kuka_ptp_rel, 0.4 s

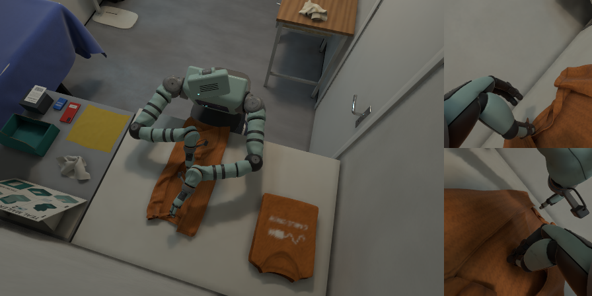R joints 98 42 -63 125 89 -126 134, 520 -8 13, 10 2 -99, 99 10 10, 0, tips 11 42 102, 17 35 103, 2 41 105. L joints 102 40 -65 83 43 -69 88, 762 5 71, 50 -11 -86, -84 18 -52, 43, tips 11 -11 104, 19 -67 106, 3 -67 105. Torso joints 74. Base. Camera 936 275 1315, -40 -11 -91, -29 96 1

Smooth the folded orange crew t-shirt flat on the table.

L: PTP_REL {A1 -3.69, A2 -3.78, A3 -0.69, A4 -1.55, A5 -11.23, A6 1.84, A7 4.86}
L: GRIP(45.8)
L: SET_thumb({thumb_x 0.9, thumb_y -0.4, thumb_z 0.1})
